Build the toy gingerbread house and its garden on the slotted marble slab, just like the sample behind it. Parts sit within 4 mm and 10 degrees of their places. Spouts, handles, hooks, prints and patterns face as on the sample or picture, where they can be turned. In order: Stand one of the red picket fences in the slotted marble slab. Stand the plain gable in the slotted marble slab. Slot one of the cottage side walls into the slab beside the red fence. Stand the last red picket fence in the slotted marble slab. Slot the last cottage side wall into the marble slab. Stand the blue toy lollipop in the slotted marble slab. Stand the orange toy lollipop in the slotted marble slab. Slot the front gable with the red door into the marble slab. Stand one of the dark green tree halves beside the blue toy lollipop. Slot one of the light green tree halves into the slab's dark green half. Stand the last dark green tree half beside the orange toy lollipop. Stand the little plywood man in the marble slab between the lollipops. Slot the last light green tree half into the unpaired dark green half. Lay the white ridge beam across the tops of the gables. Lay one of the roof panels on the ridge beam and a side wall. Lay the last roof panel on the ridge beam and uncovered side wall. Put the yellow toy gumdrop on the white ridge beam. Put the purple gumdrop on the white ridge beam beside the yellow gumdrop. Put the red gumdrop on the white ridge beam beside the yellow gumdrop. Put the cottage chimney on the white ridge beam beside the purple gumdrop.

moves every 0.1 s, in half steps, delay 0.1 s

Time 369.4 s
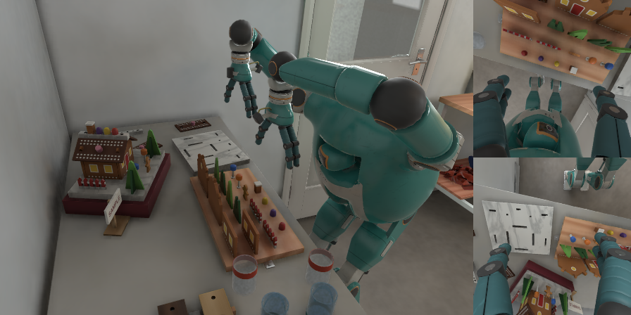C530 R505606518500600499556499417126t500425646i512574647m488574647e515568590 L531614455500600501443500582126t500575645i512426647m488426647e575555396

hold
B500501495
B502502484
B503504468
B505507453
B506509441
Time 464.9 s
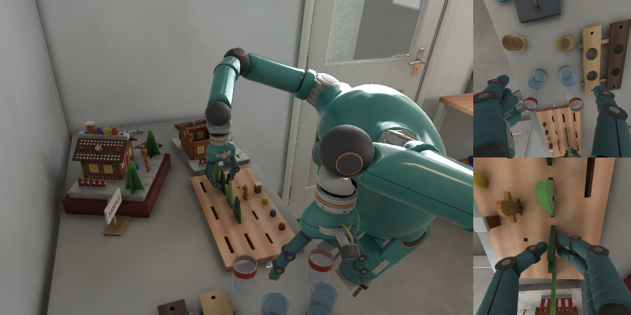C530 R494653473507600502406507467009t500487646i512513647m488513647e502577544 L540614351499600501401499490126t500575645i512426647m488426647e609582349

Rt500506500i500495500m500495500
Rt500506500i500495500m500495500
Rt500501500i500498500m500497500
Rt500505497i500497498m500496498
Rt500509495i500494497m500494497
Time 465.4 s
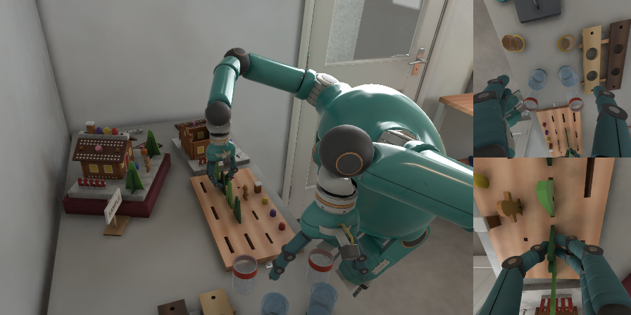C530 R494652473507600502406507467003t500490646i512510647m488510647e502577544 L540614351499600501401499490126t500575645i512426647m488426647e609582349

R500500500t500512494i500492496m500492496
hold
R500494500i500491497m500491496
R500482500i500492497
R500466502
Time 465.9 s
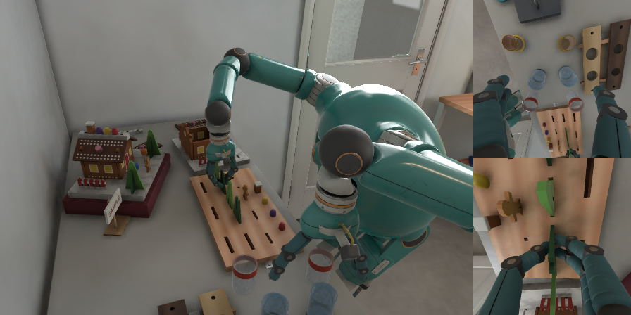C530 R494650473507600502406507467001t500491645i512510646m488510647e502576544 L540614351499600501401499490126t500575645i512426647m488426647e609582349

R500450504500498500500
R503436512
R507424531500498500500e517460532
R513436555500496500500e521462556
R517466580500494500500e522478576
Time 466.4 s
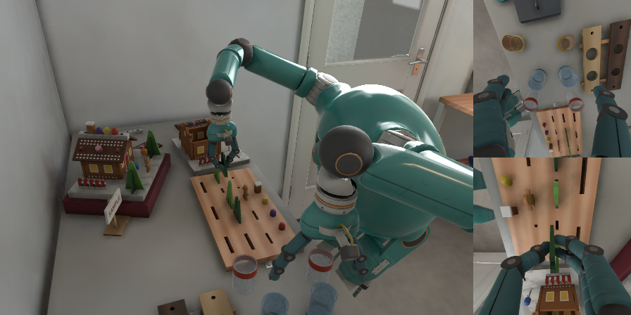C530 R496634479506600502407506464001t500491645i512510646m488510647e506568552 L540614351499600501401499490126t500575645i512426647m488426647e609582349

R520492592500494498500
R522510596502494498500
R522516596502494500500
R524518596500494500500
R524518596500494498500e545510590
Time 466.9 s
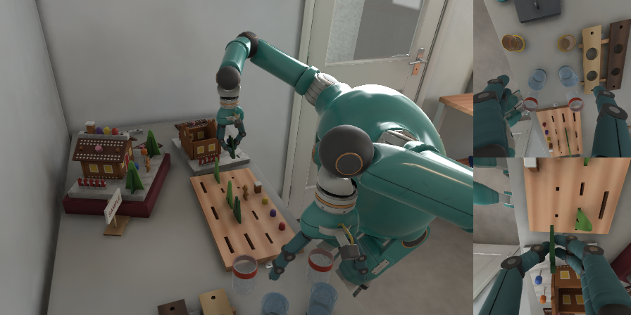C530 R502636508506600502409506459001t500491645i512510646m488510647e513570577 L540614351499600501401499490126t500575645i512426647m488426647e609582349

R522520596502494498500e549512586
R519528586e546516574
R516540572500496500500
R512544549
R506538523
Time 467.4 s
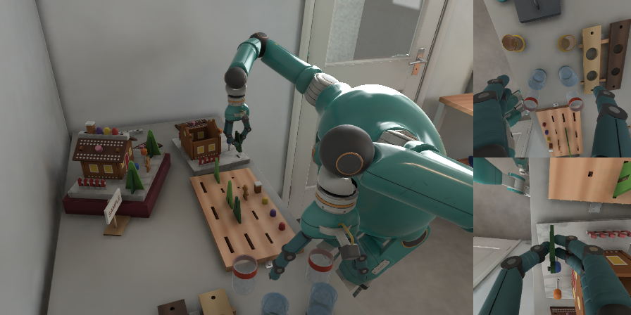C530 R506646527506600502411506456001t500491645i512510646m488510647e525574596 L540614351499600501401499490126t500575645i512426647m488426647e609582349

R501526506
R500512500
hold
hold
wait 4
R500500500500498502500
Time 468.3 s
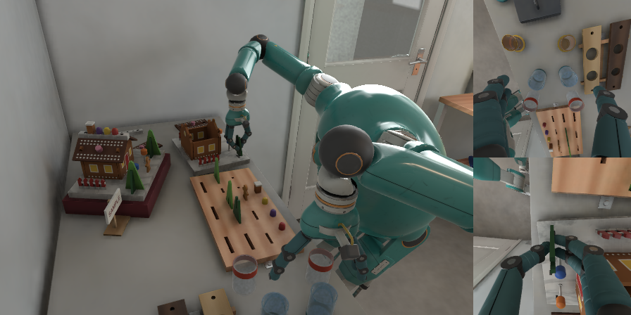C530 R506648527506600502411506455001t500491645i512510646m488510647e525576596 L540614351499600501401499490126t500575645i512426647m488426647e609582349

R500500500500498504500
R500500502498498506500
R500502502498500506500
R502504502498500506500
R502504500498500504500
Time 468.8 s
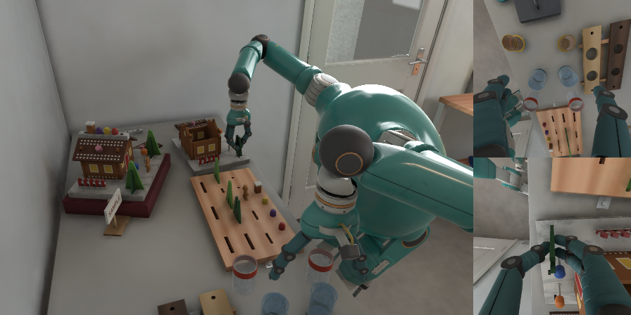C530 R506649527501600501411501454001t500491645i512510646m488510647e526576597 L540614351499600501401499490126t500575645i512426647m488426647e609582349

R500506500
R500508500
R500510500
R500512500
R500514500
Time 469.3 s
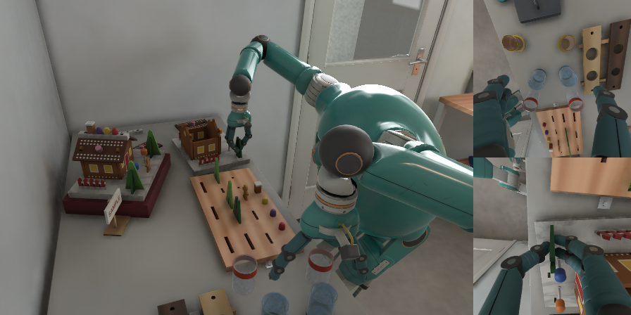C530 R506651527500600500411501455001t500491645i512510646m488510647e526577598 L540614351499600501401499490126t500575645i512426647m488426647e609582349

R500514500
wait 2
Rt500508497i500493498m500494498
Rt500503499i500498499m500498499
Rt500499500i500501500m500501500
Rt500498500i500502500m500502500
Rt500497500i500503500m500503500
Rt500496500i500504500m500504500
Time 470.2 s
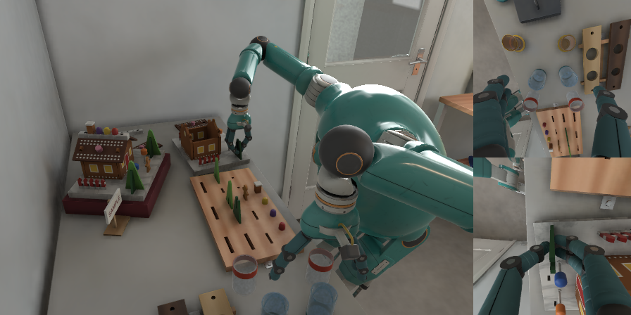C530 R506653527500600500411501455005t500489646i512511647m488511647e525577598 L540614351499600501401499490126t500575645i512426647m488426647e609582349

Rt500494500i500504500m500504500
hold
Rt500497500i500501500
hold
R500498500
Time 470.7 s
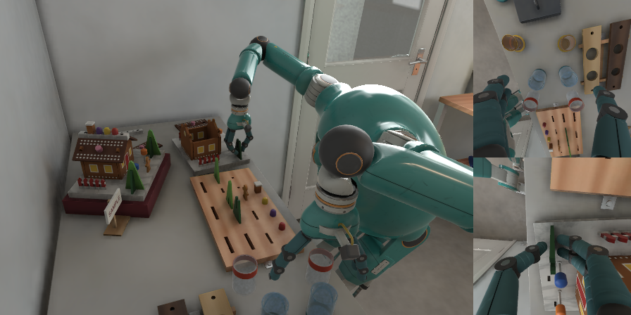C530 R506653527500600500411501455015t500483646i512515647m488515647e525577598 L540614351499600501401499490126t500575645i512426647m488426647e609582349

R500484500
R500466500i500501500
R500440500
R499424492
R496436455500502502500e481468464
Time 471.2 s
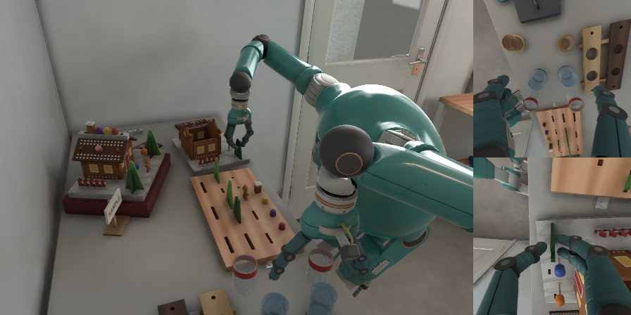C530 R506643527500600500411500454015t500483646i512516647m488515647e527574598 L540614351499600501401499490126t500575645i512426647m488426647e609582349

R491462415500504502500e452464430
R489480395500506502500
R489486391498506502500
R491488393498506502500
R491490393498506502500
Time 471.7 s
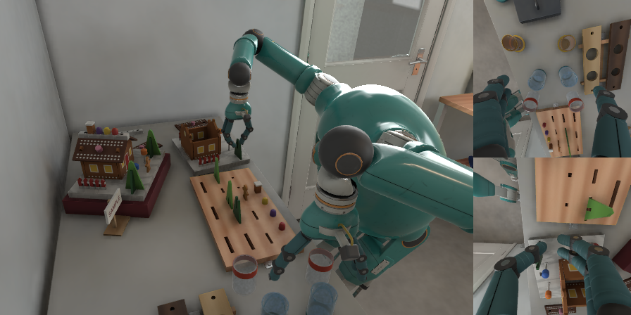C530 R504634503499600499409499458015t500483646i512516647m488515647e513567575 L540614351499600500401499490126t500575645i512426647m488426647e609582349

R491490393498506504500e468484399
R489492391498506504500e477484398
R489492393498506504500e483490396
R491496395e487500399
R490498399498504502500e494500401
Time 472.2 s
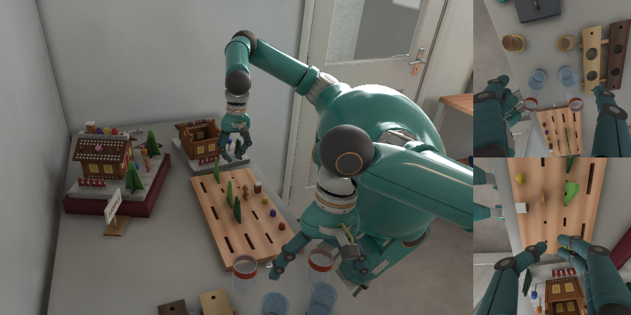C530 R501632471497600499407496463015t500483646i512516647m488515647e507565546 L540614351499600500401499490126t500575645i512426647m488426647e609582349

R491502411498506504500e499502412
R495510437
R497516466 L500500500
R497512486
hold
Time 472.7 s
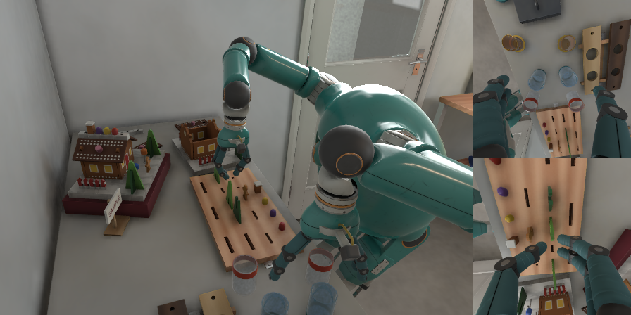C530 R500634456495600498406495466015t500483646i512516647m488515647e507566532 L540614351499600501401499490126t500575645i512426647m488426647e609582349

hold
hold
hold
R502514502
R502532502500502500500
R502548500
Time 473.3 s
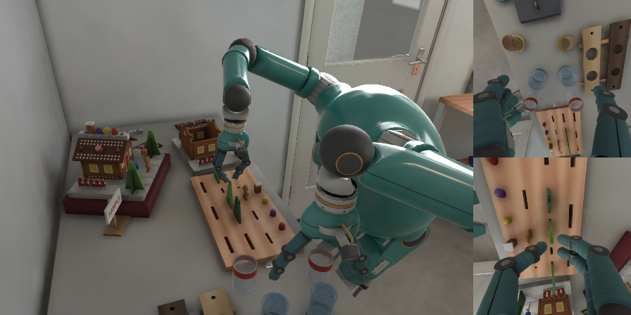C530 R500639456495600498406495467015t500483646i512516647m488515647e506568532 L540614351499600501401499490126t500575645i512426647m488426647e609582349

R500554500
R500546500
R500532500
R500516500
hold
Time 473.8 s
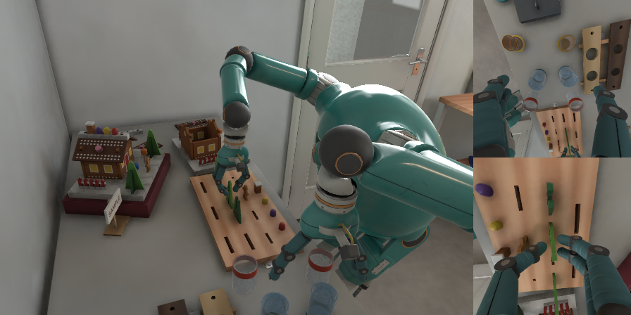C530 R500648456495600498406495467015t500483646i512516647m488515647e504573531 L540614351499600501401499490126t500575645i512426647m488426647e609582349

hold
Rt500505500i500496500m500496500
Rt500506500i500495500m500495500
Ri500495500m500495500
Rt500506500i500495500m500495500
Rt500506500i500495500m500495500
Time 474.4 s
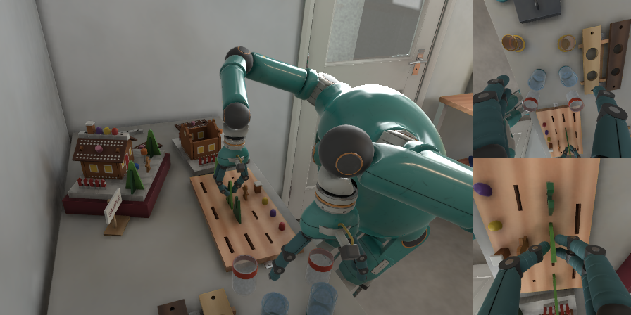C530 R500648456495600498406495467004t500490646i512511647m488510647e504573531 L540614351499600501401499490126t500575645i512426647m488426647e609582349

Rt500501500i500495500m500494500
Rt500505497i500496498m500496498
Rt500513493i500490495m500490495
Rt500521488i500486492m500486492
Rt500522488i500485493m500485492
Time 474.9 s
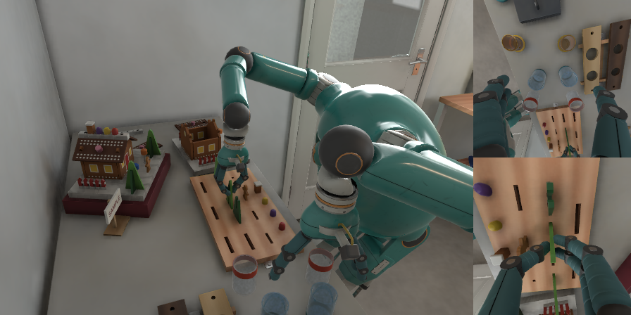C530 R500648456495600498406495467000t500491645i512509646m488508646e504573531 L540614351499600501401499490126t500575645i512426647m488426647e609582349

Rm500485492
R500488500
R500474504i500485493m500484493
R502468518500510500500e508472519
R503468534500522500500
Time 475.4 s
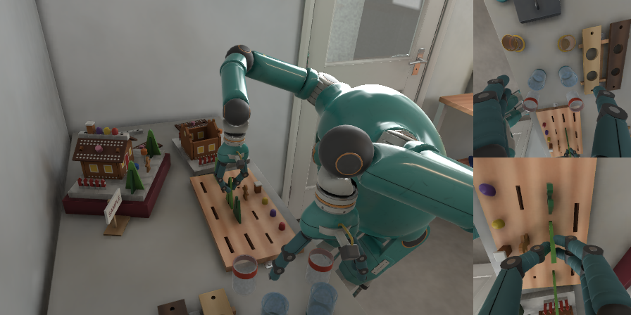C530 R501642459495600498404495472000t500492645i512509646m488509646e505570533 L540614351499600501401499490126t500575645i512426647m488426647e609582349

R504470550500530500500
R505474563500536500500
R506476567500540498500
R506478567500540498500
R507480565500538500500
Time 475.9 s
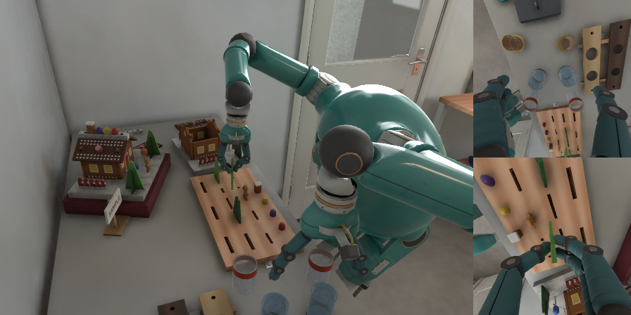C530 R502636474495600499400495502000t500492645i512509646m488509646e507564548 L540614351499600501401499490126t500575645i512426647m488426647e609582349

R506480567502538500500e521476558
R506480567502540500500
R507482565500540500500
R506482567500538498500
R504482567502538498500
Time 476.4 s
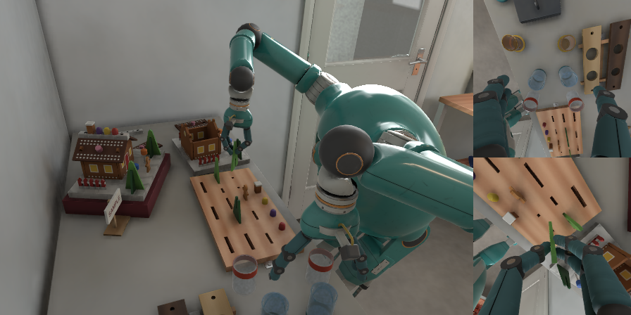C530 R504631494495600501409495541000t500492645i512509646m488509646e513560565 L540614351499600501401499490126t500575645i512426647m488426647e609582349

R504482567502540500500
R506482567500540500500
R506482567500538500500e537494559
R505484565500538500500
R507484565502540500500
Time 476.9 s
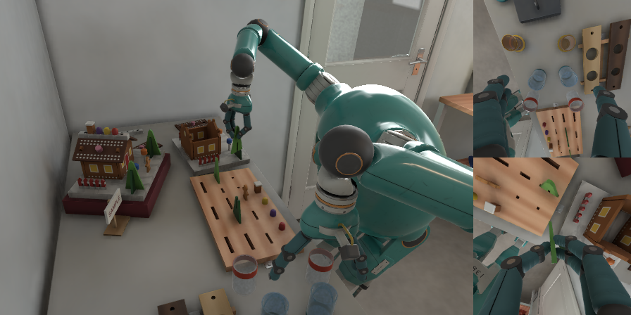C530 R505626512496600503430495572000t500492645i512509646m488509646e522559582 L540614351499600501401499490126t500575645i512426647m488426647e609582349

R506486567502540498500
R505490563500536498500
R503494554500532500500
R505502541502524500500
R502510524502514500500e506518519
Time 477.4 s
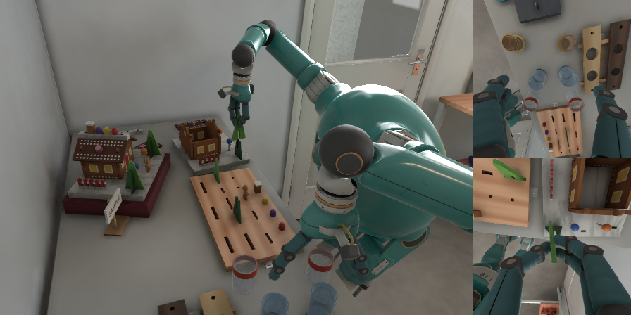C530 R506625526497600504454495588000t500492645i512509646m488509646e531562594 L540614351499600501401499490126t500575645i512426647m488426647e609582349

R501510510
R500504502500502500500
hold
hold
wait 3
R498502500502498500500
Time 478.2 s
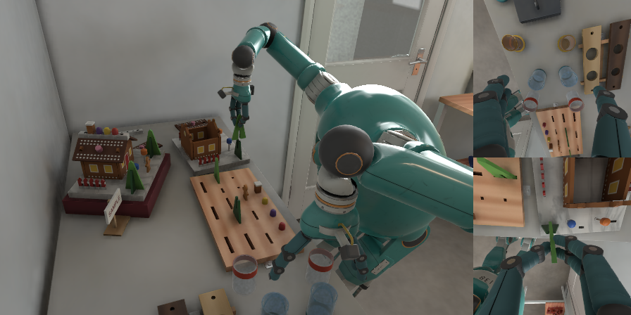C530 R506625527497600505455495589000t500492645i512509646m488509646e531564596 L540614351499600501401499490126t500575645i512426647m488426647e609582349

R498504500502496500500
R498506500
R500508500
R500514500
R500520500
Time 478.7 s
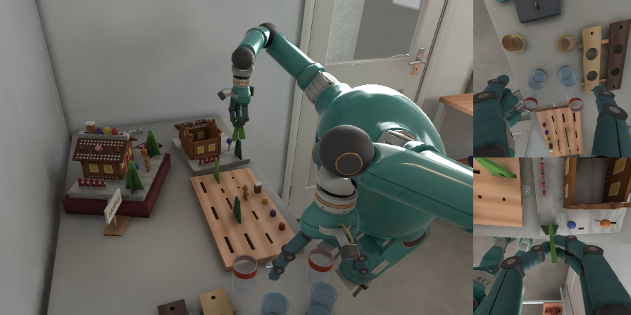C530 R506628527497600505454494588000t500492645i512509646m488509646e530565595 L540614351499600501401499490126t500575645i512426647m488426647e609582349

R500526502
R502528502t500520490m500483492
R500530500
R500528500
R500526500
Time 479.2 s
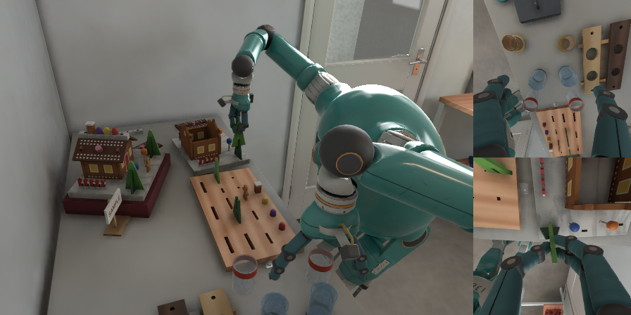C530 R506635527497600505454494588000t500492645i512509646m488509646e529567595 L540614351499600501401499490126t500575645i512426647m488426647e609582349

R500524500
R502522500
R500520500
R500514502
hold
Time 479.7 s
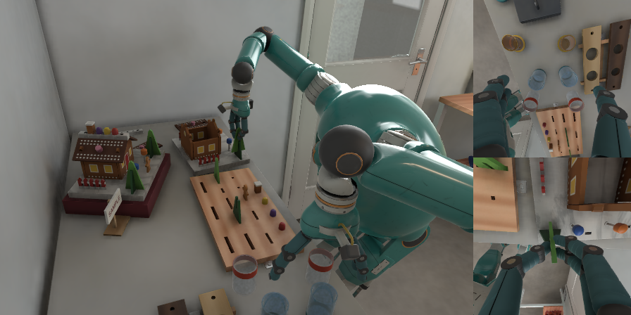C530 R506639527497600505454494588000t500492645i512509646m488509646e528568595 L540614351499600501401499490126t500575645i512426647m488426647e609582349

hold
R500502500
Rt500515493i500488495m500487494
Rt500505498i500496499m500496499
Rt500499500i500501500m500501500
Rt500498500i500502500m500502500
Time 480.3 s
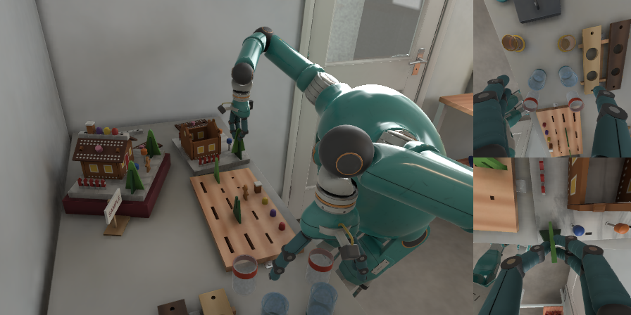C530 R506639527497600505454494588004t500490646i512511647m488510647e528568595 L540614351499600501401499490126t500575645i512426647m488426647e609582349

Rt500497500i500503500m500503500
Rt500496500i500504500m500504500
Rt500494500i500505500m500505500
Rt500496500i500503500m500503500
hold
hold
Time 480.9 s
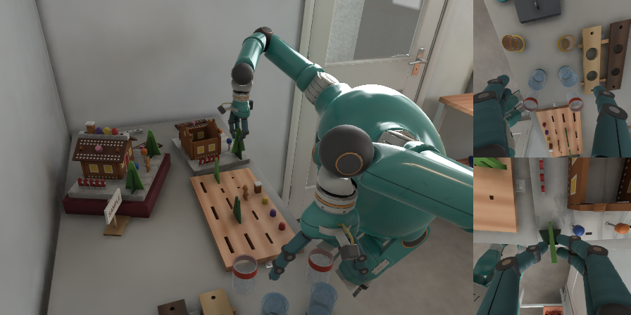C530 R506639527497600505454494588014t500484646i512515647m488515647e528568595 L540614351499600501401499490126t500575645i512426647m488426647e609582349

R500496500t500499500i500501500m500501500
R500484500
R500468500
R500456500
R500452498
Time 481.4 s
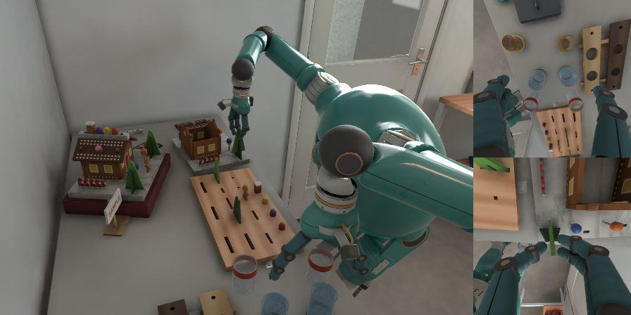C530 R506633527497600505454494588015t500483646i512516647m488516647e529567596 L540614351499600501401499490126t500575645i512426647m488426647e609582349

R500460496
R505474490
R507492487e497486488
R507506483
R505516488
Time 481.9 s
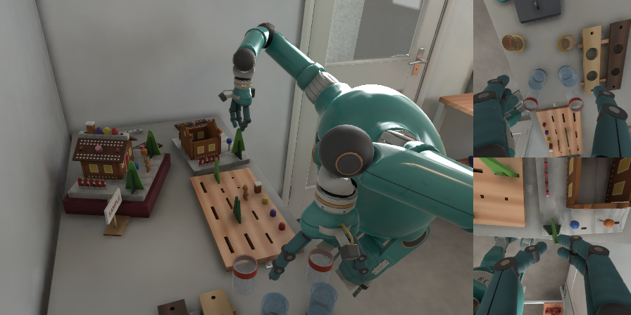C530 R507628524497600505454494588016t500483646i512516647m488516647e529564593 L540614351499600501401499490126t500575645i512426647m488426647e609582349

R502524496
R502528500
R502528500
R500530500m500501500
R500528500
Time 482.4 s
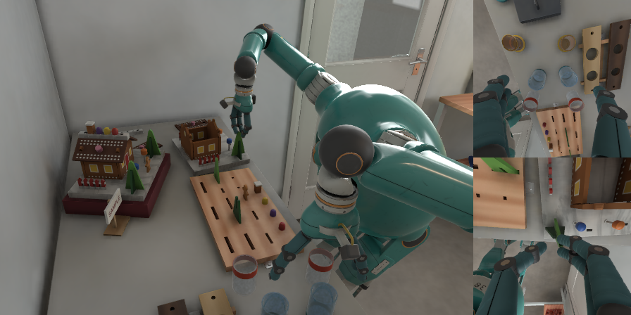C530 R508635524497600506454494588015t500483646i512516646m488515646e527565593 L540614351499600501401499490126t500575645i512426647m488426647e609582349

hold
R500508500
Rm500502501
hold
R500506502i500502502m500503502
R500492502
R500478496500498498500
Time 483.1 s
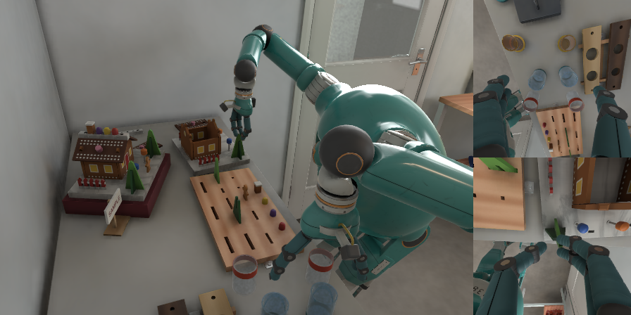C530 R508635524497600506454494588016t500483646i512516647m488516647e527566593 L540614351499600501401499490126t500575645i512426647m488426647e609582349

R498472474500486500500i500501501m500502501
R498478450500474500500i500499500m500500499
R498488432500466500500i500499499m500499499e467476441
R498496424498464500500
R499500422498462500500
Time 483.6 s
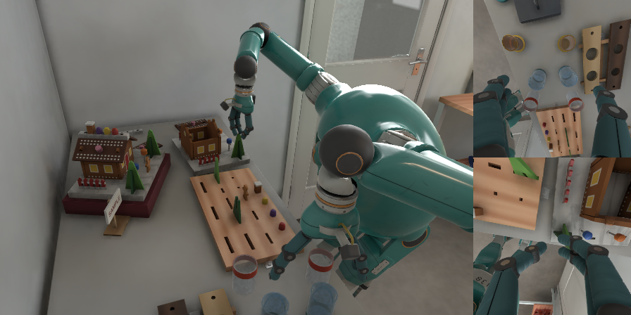C530 R507630510496600505434494575016t500483646i512516647m488517647e520561581 L540614351499600500401499490126t500575645i512426647m488426647e609582349

R499502422500462500500
R496502423500462500500
R497504421498462500500e474496430
R498506424498462500500
R498504424498462500500
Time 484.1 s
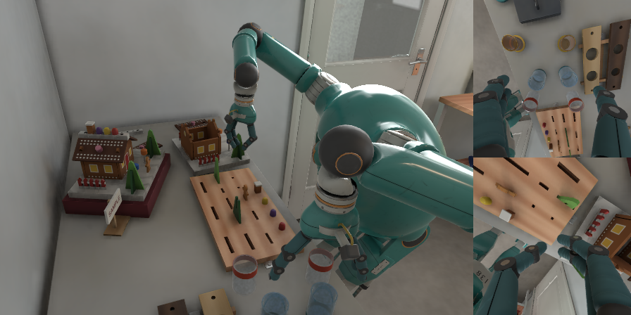C530 R507631489495600503412494547016t500483646i512516647m488517647e512560561 L540614351499600500401499490126t500575645i512426647m488426647e609582349

R499504422500462500500
R499504422500462500500
R499506422498462500500
R496506423498462500500e492510431
R496506423498462500500
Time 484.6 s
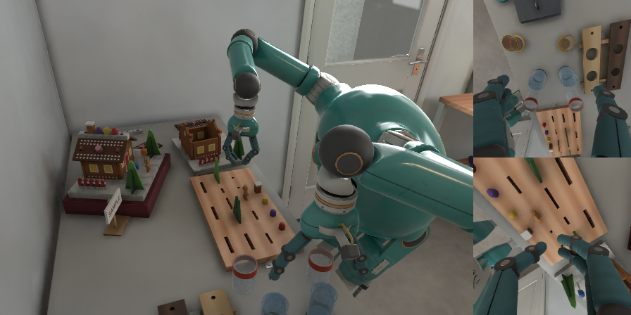C530 R507632470495600501401495516016t500483646i512516647m488517647e508563541 L540614351499600500401499490126t500575645i512426647m488426647e609582349

R498506424500462502500
R499508422500462502500
R498508424498462500500
R498510428498464500500
R497514436500468500500e509518441
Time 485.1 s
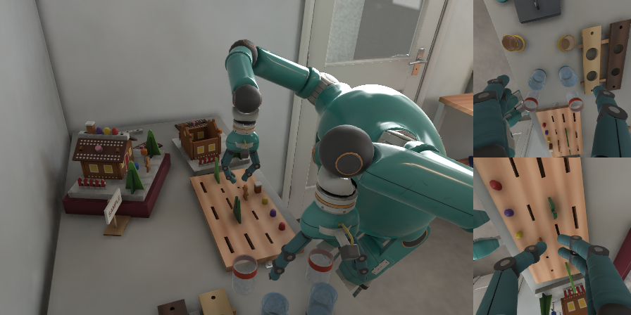C530 R507634449495600499402495481016t500483646i512516647m488517647e507569522 L540614351499600500401499490126t500575645i512426647m488426647e609582349

R498518454500478500500
R498518474498488500500
R499512490498494500500
hold
hold
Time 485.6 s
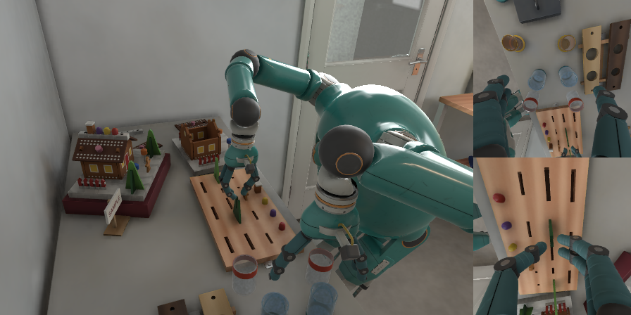C530 R506638440496600498406495466016t500483646i512516647m488517647e508572516 L540614351499600501401499490126t500575645i512426647m488426647e609582349

hold
hold
R500516500500500502500
R502534500
R502550500
R500556500
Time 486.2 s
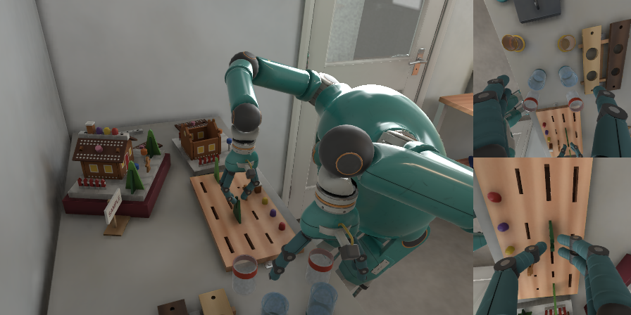C530 R506646440495600498406495466016t500483646i512516647m488517647e507575515 L540614351499600501401499490126t500575645i512426647m488426647e609582349

R500550500
R500536500
R500520500
Re502496496
hold
